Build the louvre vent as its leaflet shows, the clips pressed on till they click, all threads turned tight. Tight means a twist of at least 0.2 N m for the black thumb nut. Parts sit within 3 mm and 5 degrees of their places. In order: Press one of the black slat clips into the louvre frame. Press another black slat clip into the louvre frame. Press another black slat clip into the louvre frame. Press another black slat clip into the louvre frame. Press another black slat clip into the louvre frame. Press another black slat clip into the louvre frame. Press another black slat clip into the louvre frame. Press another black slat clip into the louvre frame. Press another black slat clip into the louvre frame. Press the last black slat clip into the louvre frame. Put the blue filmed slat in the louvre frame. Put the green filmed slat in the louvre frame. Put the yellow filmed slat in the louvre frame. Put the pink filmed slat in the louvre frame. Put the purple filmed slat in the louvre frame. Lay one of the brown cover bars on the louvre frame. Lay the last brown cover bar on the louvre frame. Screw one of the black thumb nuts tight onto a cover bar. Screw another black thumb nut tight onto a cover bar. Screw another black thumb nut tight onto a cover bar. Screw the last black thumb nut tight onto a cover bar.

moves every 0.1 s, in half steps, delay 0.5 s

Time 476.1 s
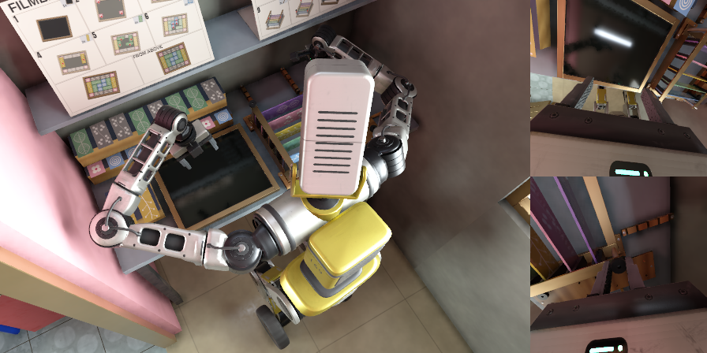C563 R539780494493599513459485590026e600745446 L451752396519598510581479555085e410715328

R500500500504454494500
R500500500508408488500
R500500500509390485500
R500500500508388483500
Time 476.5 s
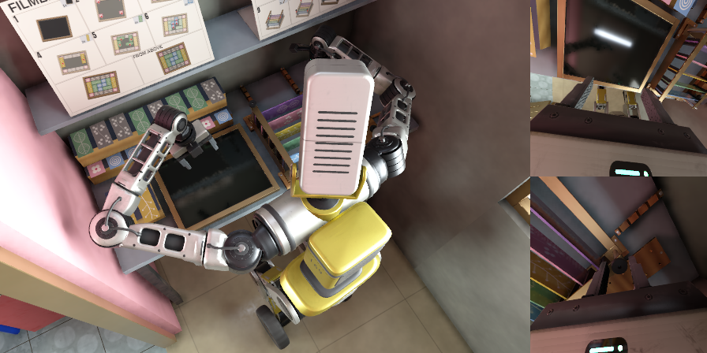C563 R539780494493599513498487599036e599746446 L451752396519598510581479555085e410715328

R502500499508388483500
R502500499509388485500
R502498499509388485500
R500500500509390485500
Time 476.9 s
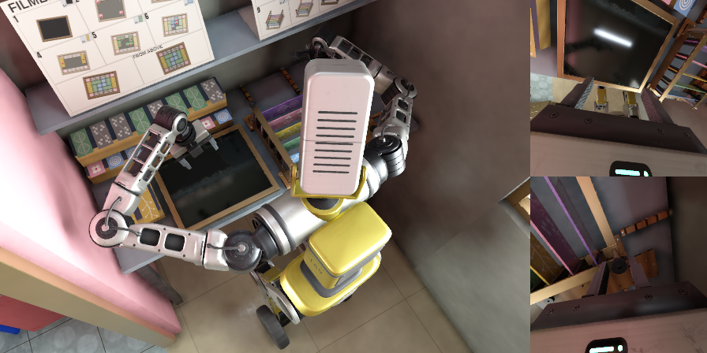C563 R539780494493599514457485589036e600745446 L451752396519598510581479555085e410715328

R500500500508390483500
R500500500508388483500
R502500499507388486500
R503500501507388486500
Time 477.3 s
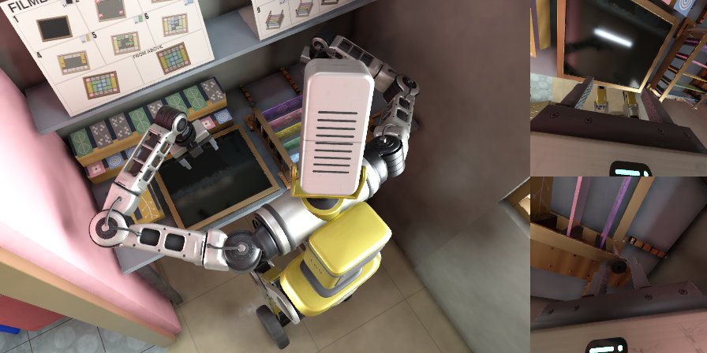C563 R539780493493599514404489527036e601742446 L451752396519598510581479555085e410715328

R501500502509388485500
R500500500508390483500
R500500500508390483500
R501498502509388485500
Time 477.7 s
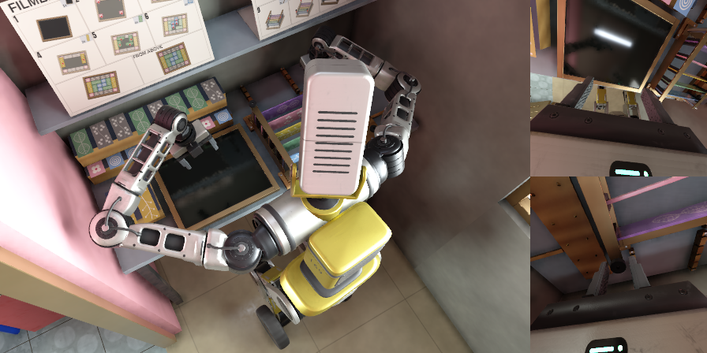C563 R539780493493599514415501448036e602740447 L451752396519598510581479555085e410715328

R501500502509388485500
R500500500508388483500
R498500501506388484500
R499498503506388484500
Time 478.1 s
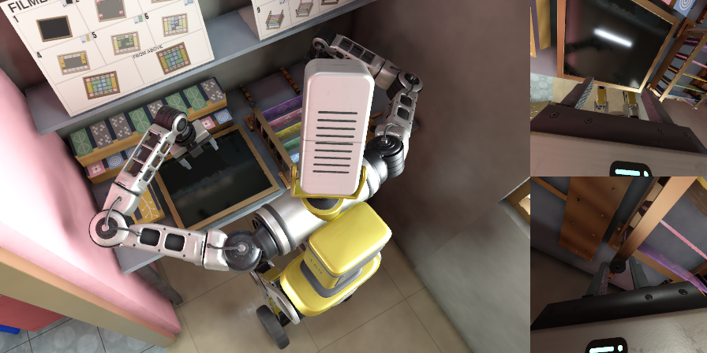C563 R539780493493599514480512403036e602739447 L451752396519598510581479555085e410715328

R498500501509390485500
R500500500509390485500
R500500500509388485500
R498498501508388483500
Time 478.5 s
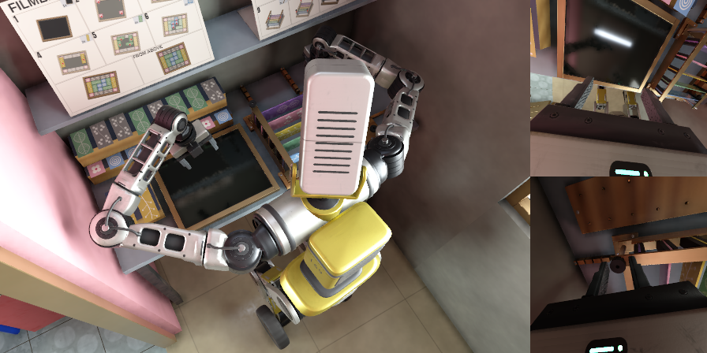C563 R539780494493599514559515421036e603737447 L451752396519598510581479555085e410715328

R497500499508388483500
R499500498507396486500
R500500500505434491500
hold
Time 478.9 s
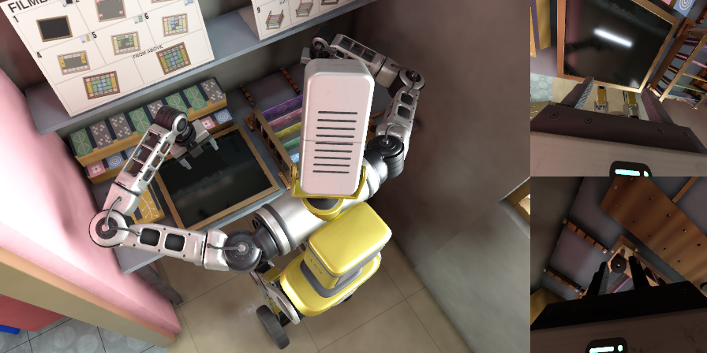C563 R539779494493599514599509490036e603736447 L451752396519598510581479555085e410715328

hold
R500500500500500500465
hold
hold
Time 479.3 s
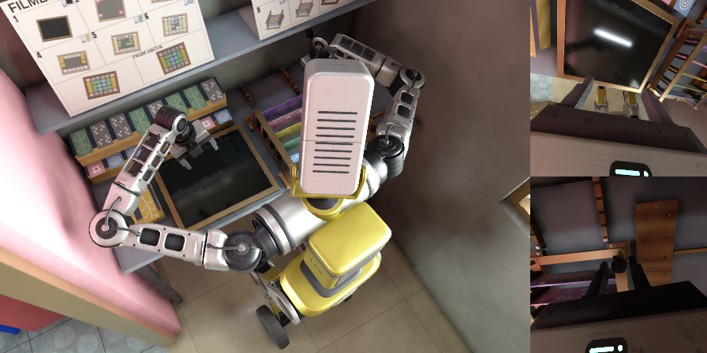C563 R539779494493599514578497562036e603735447 L451752396519598510581479555085e410715328

hold
hold
hold
R500500500496546506500
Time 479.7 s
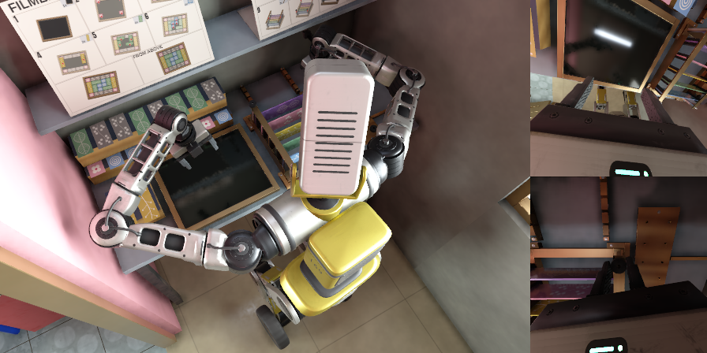C563 R539779494493599514575496566026e603735447 L451752396519598510581479555085e410715328

R502500499492592512500
R502500499492610517500
R502500499490612517500
R499500498491612519500
R499500498491612519500
R499500498494612520500
R499500498494612520500e509502496
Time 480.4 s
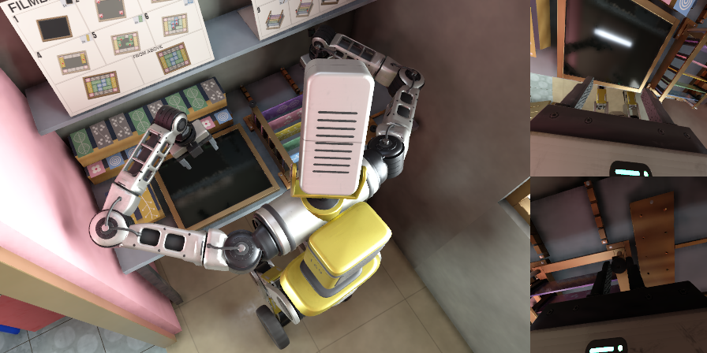C563 R539779494494599514593500538026e603735447 L451752396519598510581479555085e410715328

R499500498494612520500
R499498498495612518500
R499498498494612516500
R499498498494612516500
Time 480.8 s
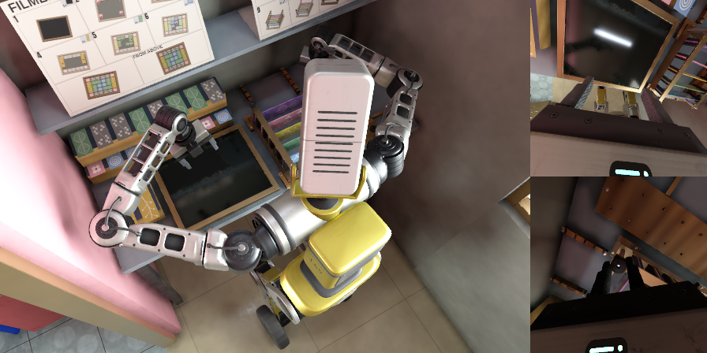C563 R539780494495599513590510458026e602737447 L451752396519598510581479555085e410715328

R499500498492612517500
R499500498492612517500
R499500498492612517500
R499500498492612517500
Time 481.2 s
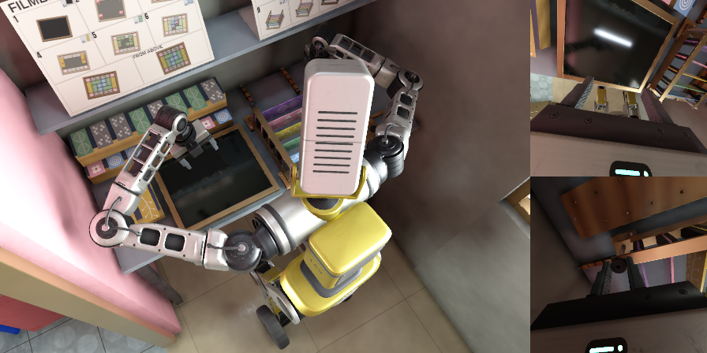C563 R539780494493599513538514409027e602738447 L451752396519598510581479555085e410715328

R499500498490612517500
R499500498490612517500
R497500499490612517500
R497500499491612519500
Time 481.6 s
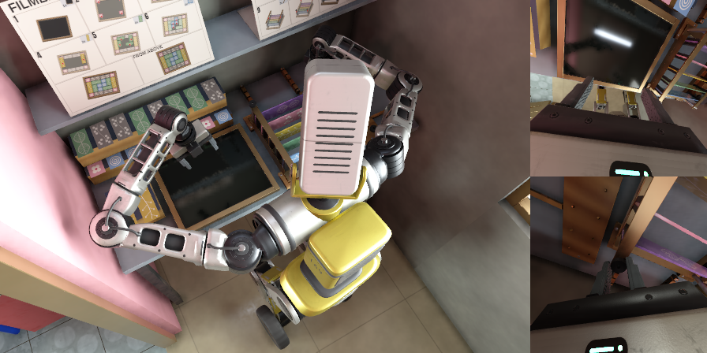C563 R539780494493599514448508415026e602739447 L451752396519598510581479555085e410715328

R497500499493612518500
R497500499493612518500
R498500501494612520500
R498500501494612520500e504504498
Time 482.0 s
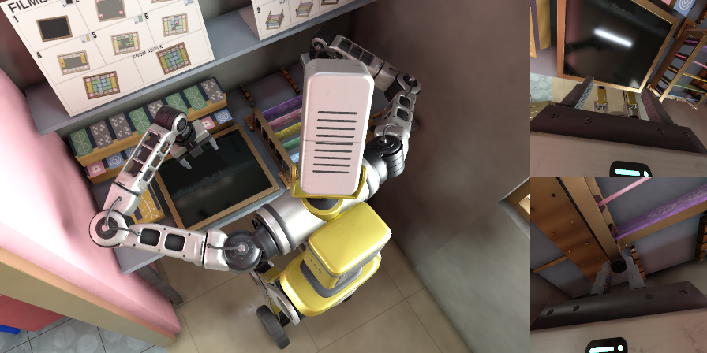C563 R539780493494599514402497480026e601741447 L451752396519598510581479555085e410715328

R498500501495612518500
R500500500494606516510
R500500500496566511509
R500500500500524504500
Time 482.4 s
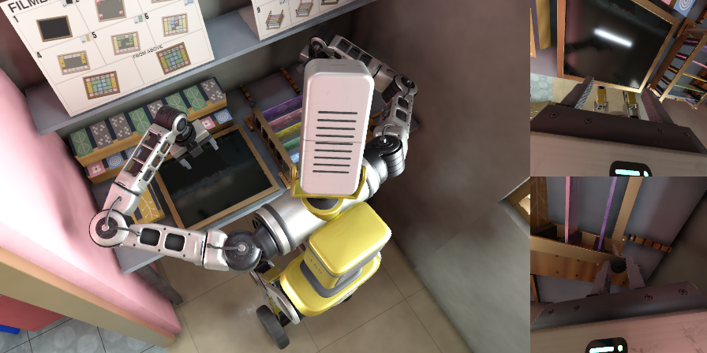C563 R539780493495599513420488559026e600743447 L451752396519598510581479555085e410715328

hold
R500500500500500500500
hold
hold
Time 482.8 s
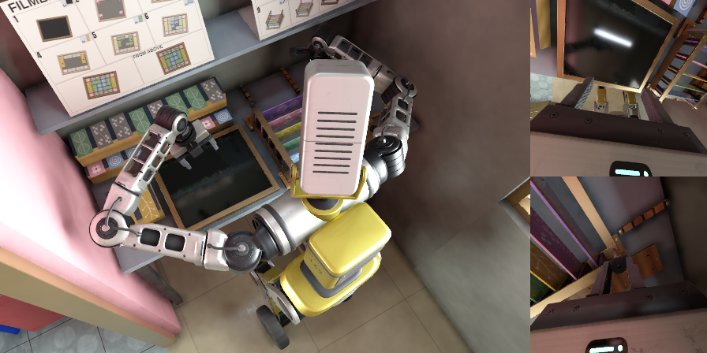C563 R539780494493599513480486597027e600745446 L451752396519598510581479555085e410716328

R500500500504454494500
R500500500507408486500
R500500500508390483500
R502500499506390484500
R502500499507388486500
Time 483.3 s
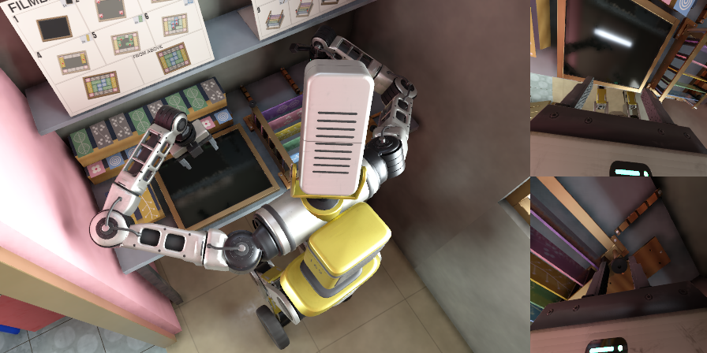C563 R539780494493599514500486599036e600745446 L451752396519598510581479555085e410716328

R500500500509388485500
R500500500509388485500
R502500499509388485500
R502500499508388483500
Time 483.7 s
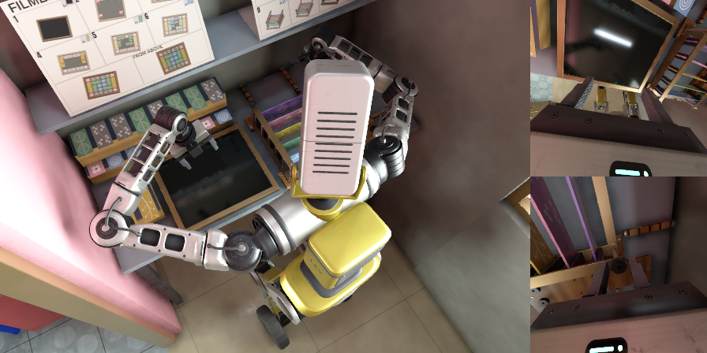C563 R539780493493599514449485585036e600743447 L451752396519598510581479555085e410716328

R500500500508388483500
R500500500509388485500
R501500502509388485500
R500500500508388483500
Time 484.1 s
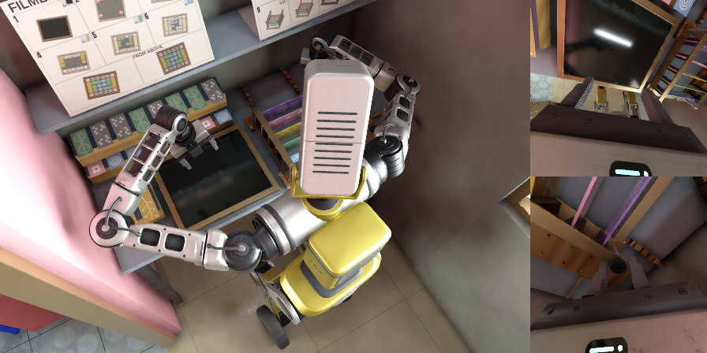C563 R539780493493599514401492509036e601741447 L451752396519598510581479555085e410716328

R500500500508388483500
R501500502507388486500
R503500501507388486500
R501498502508388483500
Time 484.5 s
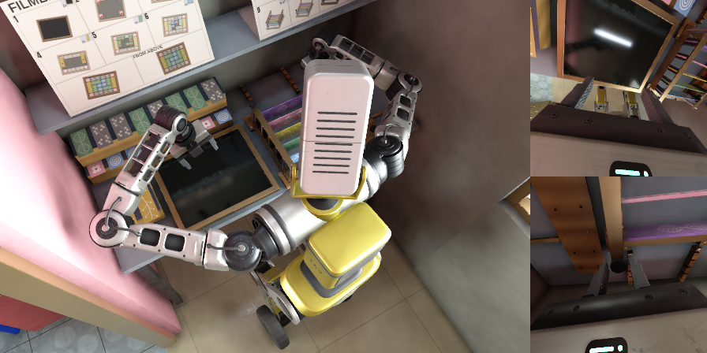C563 R539780493493599514426504433036e602740447 L451752396519598510581479555085e410716328

R498498501508388483500
R498500501509388485500
R500500500509388485500
R500500500508388483500
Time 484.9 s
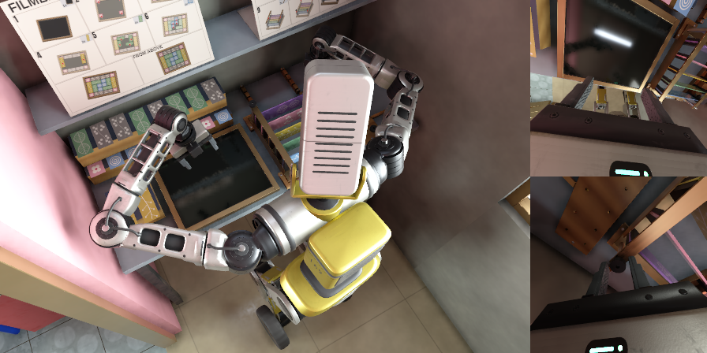C563 R539780494493599514500514401036e603738447 L451752396519598510581479555085e410716328

R498500501508388483500
R498500501506388484500
R500500500507390486500
R500500500509388485500
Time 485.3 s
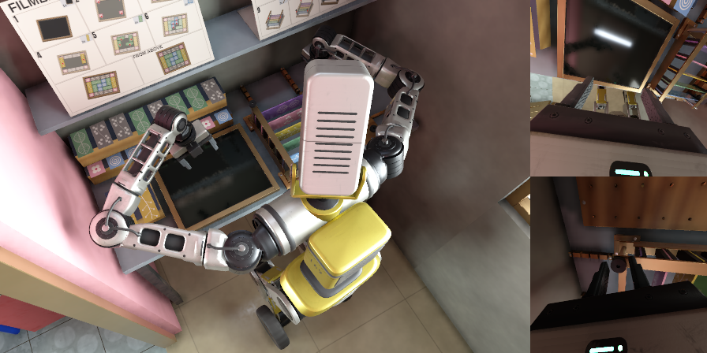C563 R539780494493599514574515435036e603737447 L451752396519598510581479555085e410716328

R500500500509396485500
R499500498504434489500
hold
R500500500500496500500
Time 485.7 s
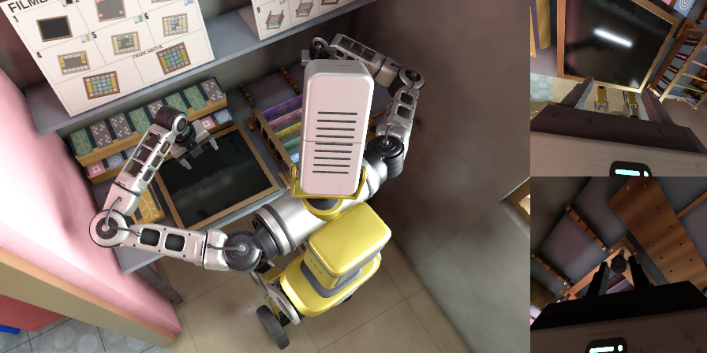C563 R539780494493599513599506511036e603736447 L451752396519598510581479555085e410716328

R498500501500500500465
R500500500
hold
hold
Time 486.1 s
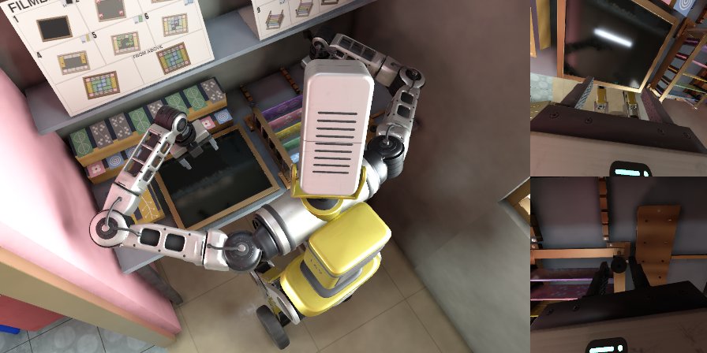C563 R539780494493599513576497565036e603735447 L451752396519598510581479555085e410716328

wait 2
R500500500497546508500
R500500500495592513500
R500500500492610517500
R500500500490610517500
R500500500491612519500
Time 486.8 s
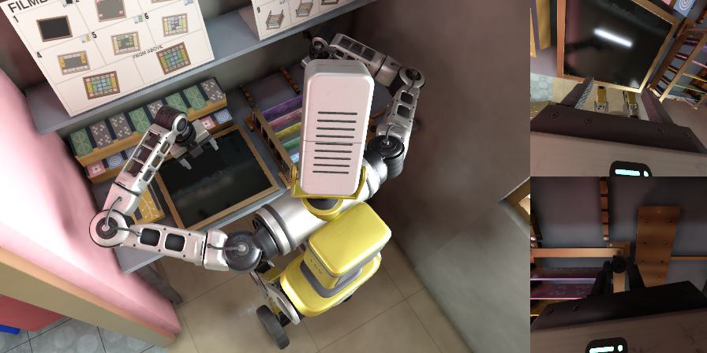C563 R539780494493599513576496565026e603735447 L451752396519598510581479555085e410716328

R500500500491612519500
R502500499493612518500
R502500499493612518500
R502500499493612518500
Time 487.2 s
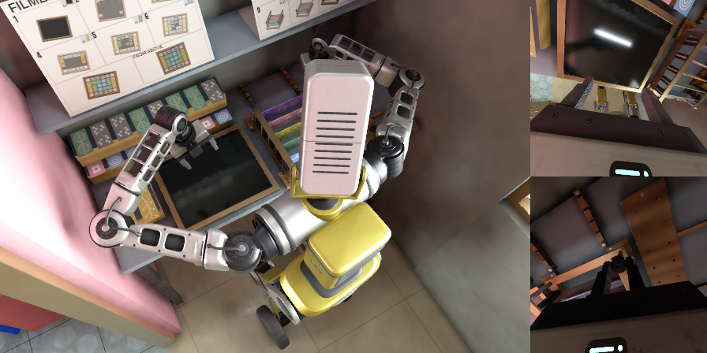C563 R539780494494599515596502528026e603736447 L451752396519598510581479555085e410716328

R502500499495614518500e505500498
R502500499495614518500
R501500497494612516500
R501500497494612516500
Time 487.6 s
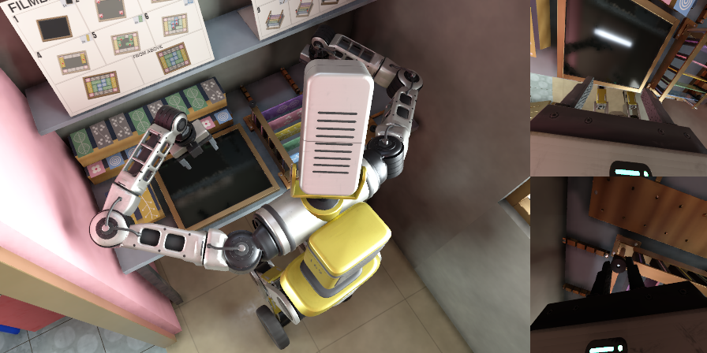C563 R539780494494599513579513441026e602737447 L451752396519598510581479555085e410716328

R501500497493612514500
R501500497491612515500
R499500498492612517500
R499500498492612517500
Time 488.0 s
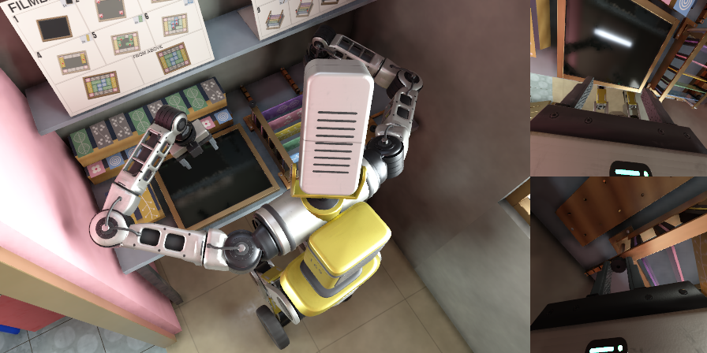C563 R539780494493599513518514403026e602738447 L451752396519598510581479555085e410715328

R499500498492612517500
R497500499490612517500
R497500499491612519500
R498500501491612519500
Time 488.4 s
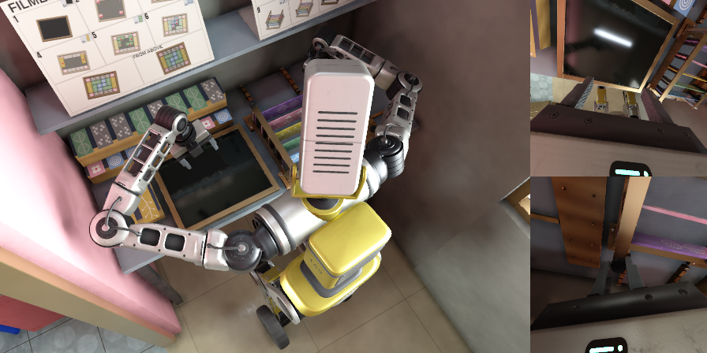C563 R539780493493599514432505427025e602739447 L451752396519598510581479555085e410715328

R498500501492612521500
R498498501494612520500
R500498500495612518500
R500500500495612518500
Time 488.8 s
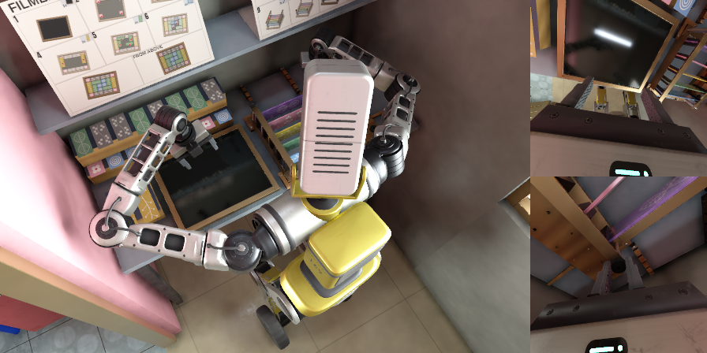C563 R539780493495599514400494501025e601741447 L451752396519598510581479555085e410715328

R500500500494604516510
R500500500496566511500
R500500500498526505500
hold
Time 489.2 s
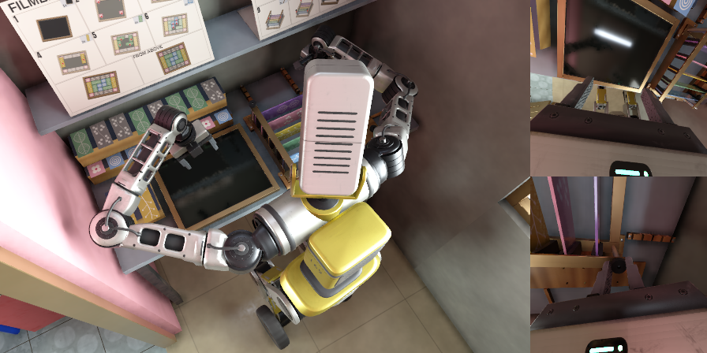C563 R539780493494599513434486574025e600743447 L451752396519598510581479555085e410715328

R500500500
hold
hold
R500500500504454494500
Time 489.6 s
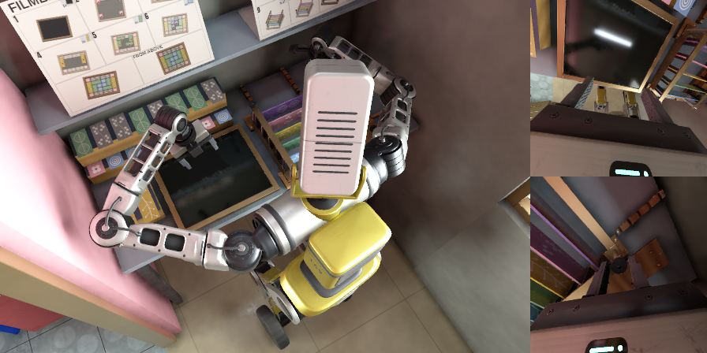C563 R539780494493599514498486599035e599746446 L451752396519598510581479555085e410715328

R500500500507408486500
R500500500508388483500
R502500499509388485500
R502500499509388485500
R500498500509388485500
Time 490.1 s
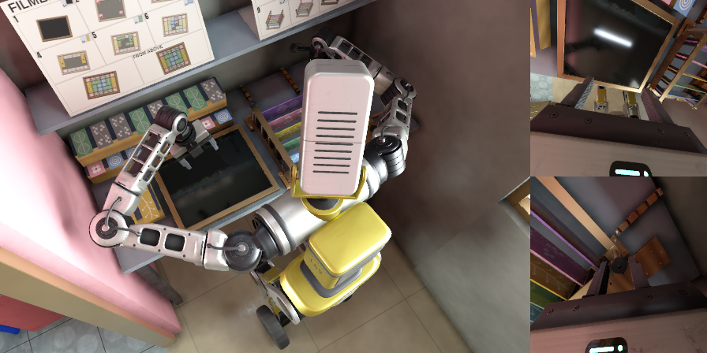C563 R539780494493599514497486599035e599746446 L451752396519598510581479555085e410715328

R500500500508388483500
R502500499508388483500
R502500499508388483500
R502500499509388485500
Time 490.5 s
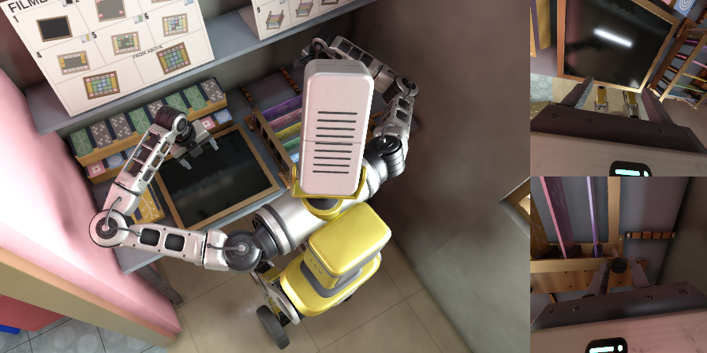C563 R539780493493599514425485565035e601743446 L451752396519598510581479555085e410715328

R500500500507388486500
R500500500508390483500
R501500502508390483500
R501500502509388485500
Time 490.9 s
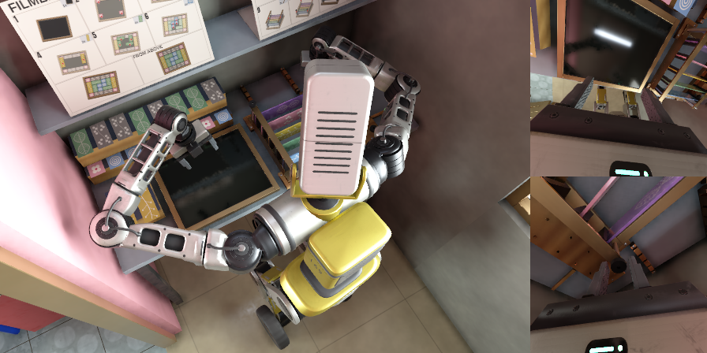C563 R539780493493599514401495488035e601741447 L451752396519598510581479555085e410715328

R501500502507388486500
R500500500508388483500
R500500500508388483500
R500500500509388485500
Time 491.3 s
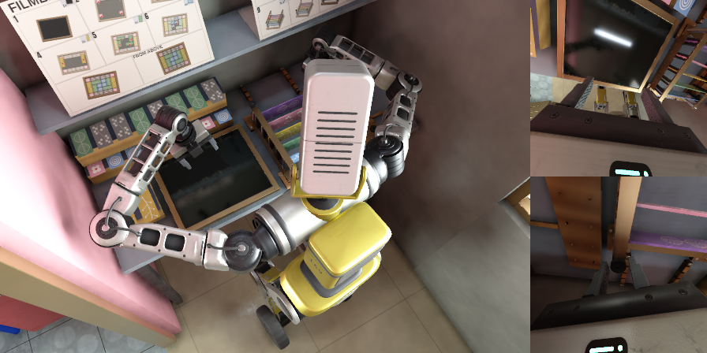C563 R539780493493599514442507419035e602740447 L451752396519598510581479555085e410715328

R501500502507388486500
R499500503508388483500
R498500501508388483500
R497500499509388485500
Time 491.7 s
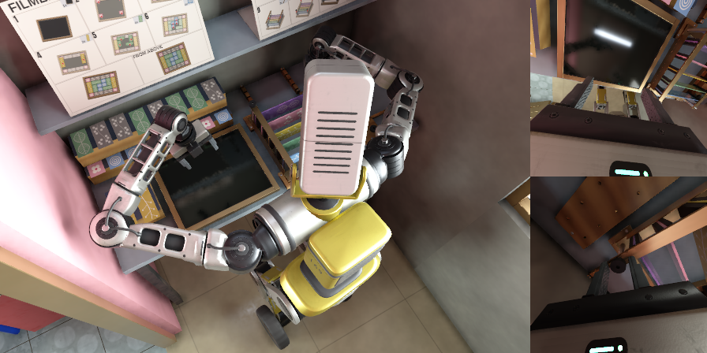C563 R539780494493599514510514402035e603738447 L451752396519598510581479555085e410715328

R500498500509388485500
R500500500506396484500
R500500500504434489500
hold
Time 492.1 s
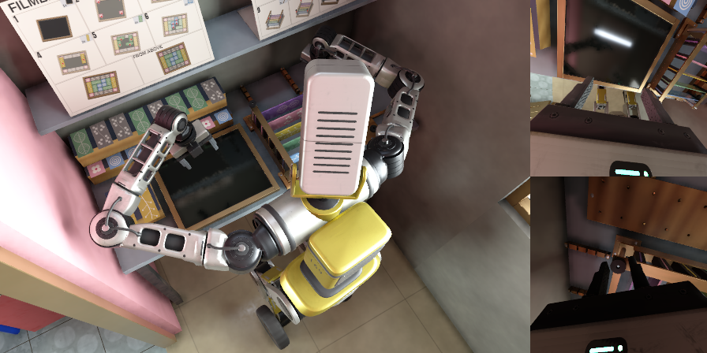C563 R540780494493599514580514442035e603737447 L451752396519598510581479555085e410715328

R500500500500496500500
R500500500500500500465
hold
hold
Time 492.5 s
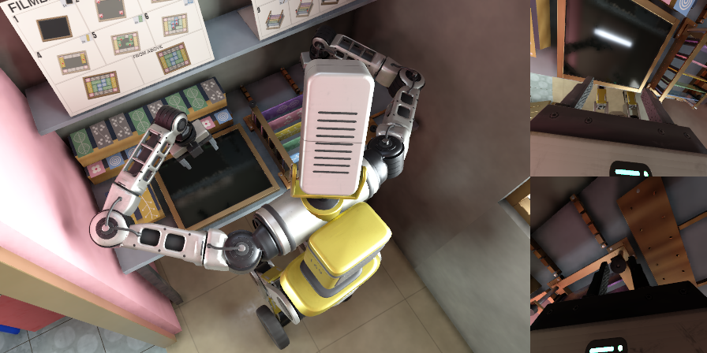C563 R539780494493599514597503525035e603736447 L451752396519598510581479555085e410715328

hold
hold
hold
R500500500496542506500
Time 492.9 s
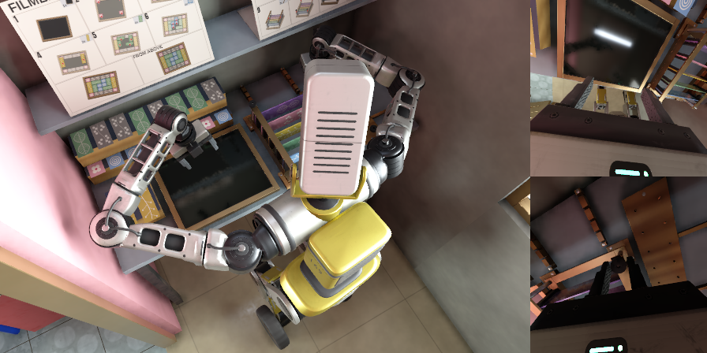C563 R539780494493599514595503530026e603735447 L451752396519598510581479555085e410715328

R500500500494586511500
R500500500492604517500
R500500500493606518500
R502500499493606518500
R502500499492606517500
R502500499493606518500e507500497
